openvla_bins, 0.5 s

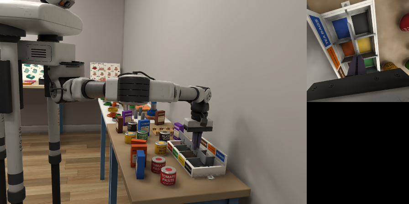R 179 188 1069, -6 97 22, -96 0 -27, 3. Base. Camera 452, 6 -98 -20

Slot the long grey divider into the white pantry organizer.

131 129 126 127 128 128 0 128 128 128
